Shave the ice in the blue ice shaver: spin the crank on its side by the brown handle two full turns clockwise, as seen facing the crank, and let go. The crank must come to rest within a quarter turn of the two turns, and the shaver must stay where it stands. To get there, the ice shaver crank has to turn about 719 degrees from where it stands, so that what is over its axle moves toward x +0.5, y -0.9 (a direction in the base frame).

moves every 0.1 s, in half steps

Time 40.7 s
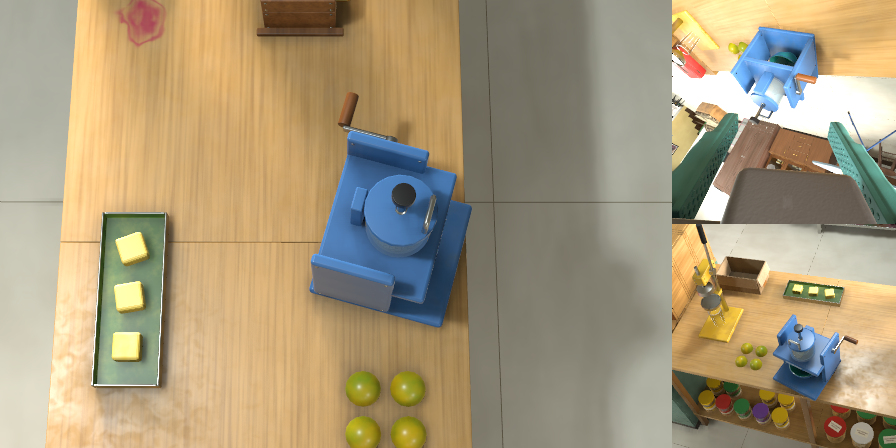C575 R436874471549563439551536578080

R500500500500500500497
R494512481500500506500
R484530452502498514491
R500548433501480519500
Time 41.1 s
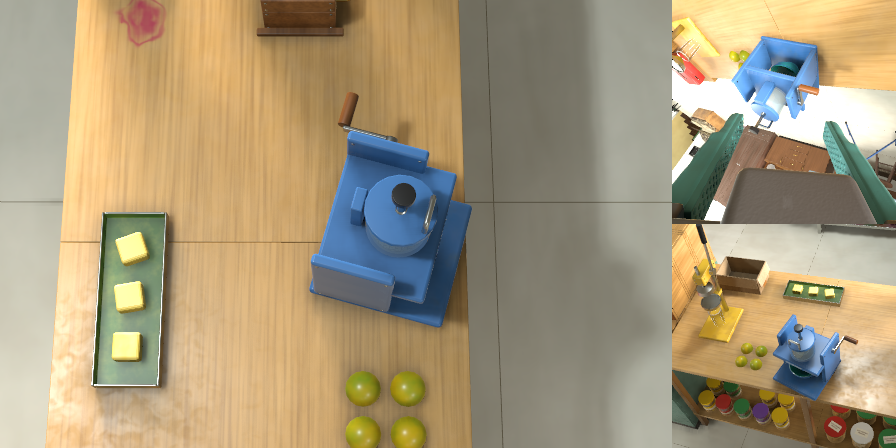C575 R435879464546567441546538580071

R529560425500456520495
R555562425493440514500
R573558431483434505494
R580552436473434498500
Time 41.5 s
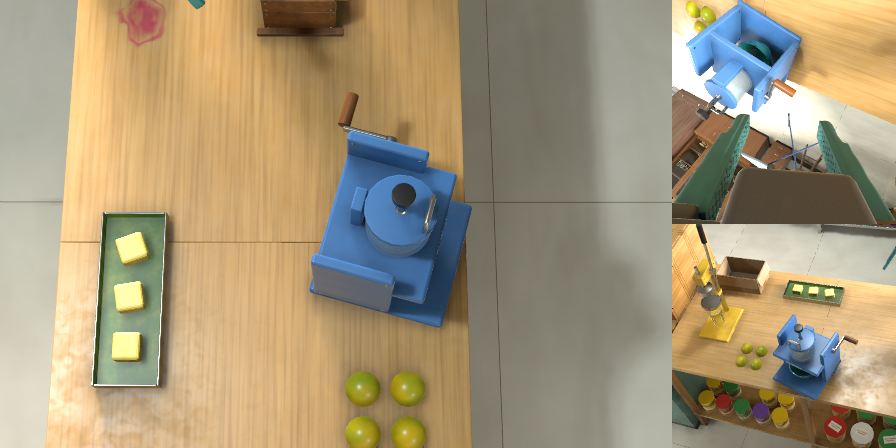C575 R447892449561568461504547588060

R585548439466436492494
R588550441460442488500
R589554443453448487495
R589564448450456488500
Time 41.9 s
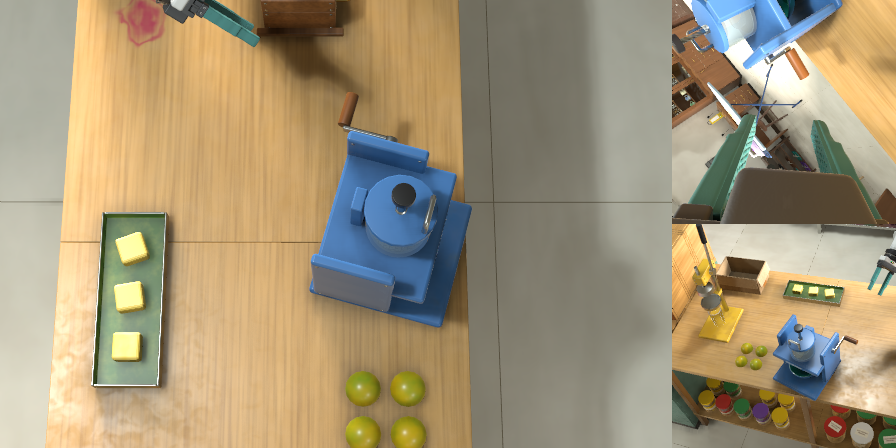C575 R466904436580554472474571565049

R588576452447464492494
R586588462447470498500
R582600472447474503497
R567600485453480507500
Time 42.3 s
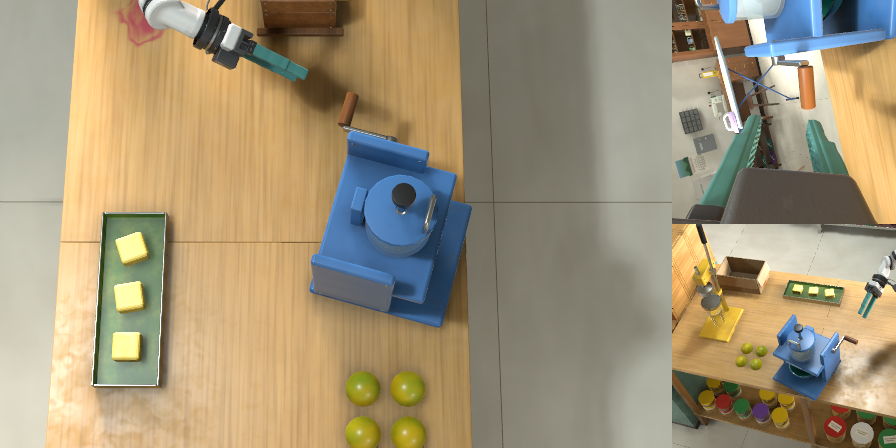C575 R484924428586544473463589527040

R553588497463486509500
R534560503476490510500
R515526505
hold
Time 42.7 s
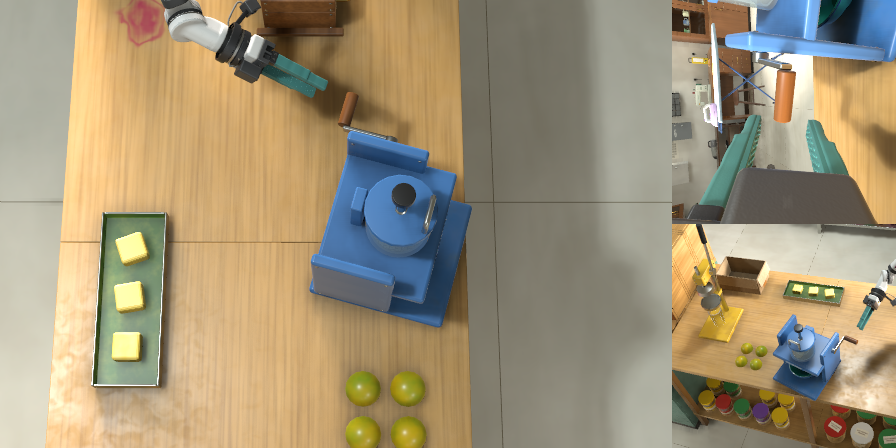C575 R490934427585544471458590512040

R501500502500500500500
hold
hold
R510502498500494494500
